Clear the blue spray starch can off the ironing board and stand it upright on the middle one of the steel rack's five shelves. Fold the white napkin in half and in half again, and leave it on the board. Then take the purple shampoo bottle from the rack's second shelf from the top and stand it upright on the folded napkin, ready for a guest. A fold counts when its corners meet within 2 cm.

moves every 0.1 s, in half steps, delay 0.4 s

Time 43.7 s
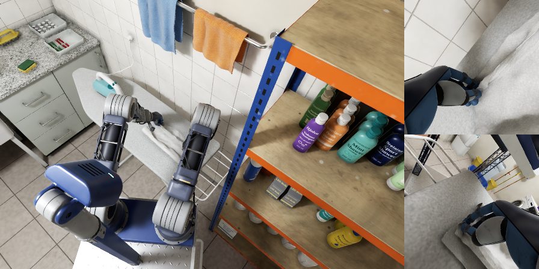C557 R500803415500600500440500420000t515537602i518550605m503544604r489547602e514691390 L451803459500600500438500421000t515460603i519448605m504460602r489453603e433688397

R500500500t501501500 L501498498t500498500
R506502506 L507502504i500501500
R513504513t500501500 L513504513m500501500
R519504522 L519504522
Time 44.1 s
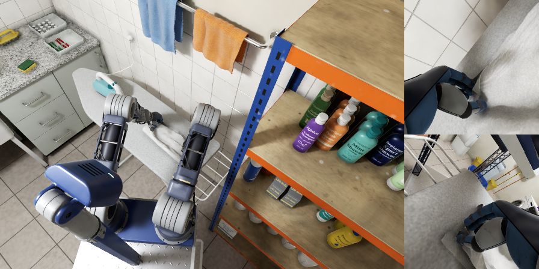C557 R500803415500600500440500420019t512523605i518555606m503555605r489555602e514691390 L451803459500600500438500421020t512477605i518445605m503444605r489445602e433688397

R523498527 L523498527
R522480526 L522480526
R516462520 L518462521
R508444510 L510444511
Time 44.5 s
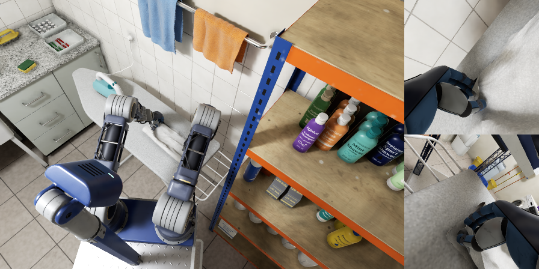C557 R502804418500600500440500420018t513524605i518555605m503555605r489555602e515694391 L453804462500600500438500421017t512476604i518446605m503445605r489445602e433691397

R503436502 L503434502
R500442500 L499442497
R498460499 L498460496
R499478497 L499478497
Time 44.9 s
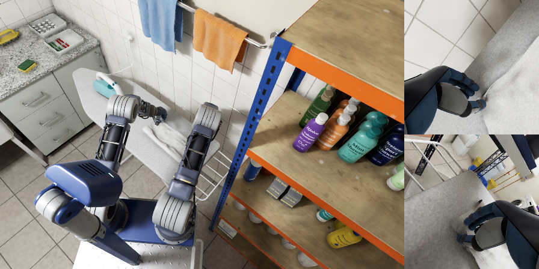C557 R506797423500600500440500420018t513524605i518555605m503555605r489555602e515692390 L457797467500600500438500421017t512476604i518446605m503445605r489445602e435688396

R499492497
hold
hold
hold
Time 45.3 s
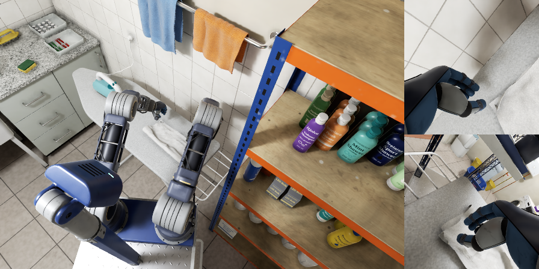C557 R506788423500600500440500420018t513524605i518555605m503555605r489555602e515685387 L457788467500600500438500421017t512476604i518446605m503445605r489445602e436682393

R489502488t500498500i500502500m500502500r501502500
R475504477t500494500i500506500m500506500r501506500
R459506464t500493500i500506500m500506500r500507500
R447510454
R441512448t500492500i500507500m500507500r500507500e473478497
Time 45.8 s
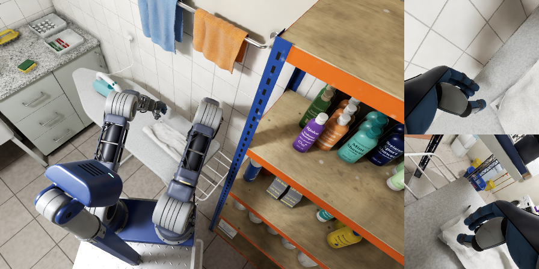C557 R505788422500600500440500420019t513524605i518555605m503555605r489556602e515685387 L457788467500600500438500421017t512476604i518446605m503445605r489445602e436682393

R441514448t500495500i500505500m500505500r500504500
R447522454t500492500i500508500m500508500r500507500
R457528463t500496500i500504500m500504500r500504500
R475536477t500496500i500504500m500504500r500504500
